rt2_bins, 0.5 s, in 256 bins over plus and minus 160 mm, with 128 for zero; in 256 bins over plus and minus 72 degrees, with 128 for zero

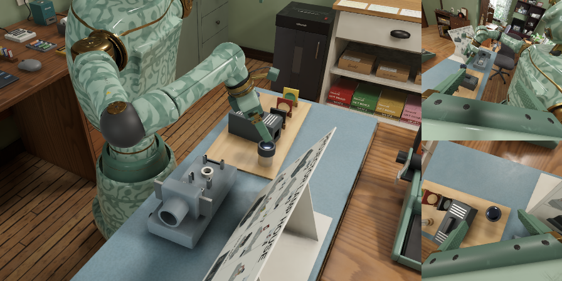R 541 -163 148, 41 21 -89, 45 -89 0, 110. L 368 194 356, -1 -95 -30, -100 0 3, 110. Base. Camera 724 -978 737, -30 73 -62, 93 36 -1

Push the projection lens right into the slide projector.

0 134 129 97 127 129 128 0 128 128 128 128 128 128 0 128 128 128
